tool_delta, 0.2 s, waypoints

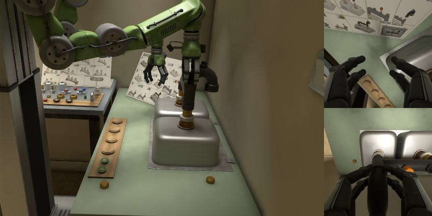R 123 311 1045, 5 100 0, -5 0 100, 18, tips 18 -16 145, 18 18 146, -18 23 147, -18 -24 147. L -11 452 1456, 0 100 0, 84 0 -54, 58, tips 19 37 146, 18 -37 146, -18 -37 147, -18 37 147. Base. Camera 637, 2 38 92, 100 -5 0

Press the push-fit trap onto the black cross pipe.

R503500500500500500502t500498500i500501500m500502500r500498500 L500500500500500500499t500500500i500500500m500499500r500500500 B500500500
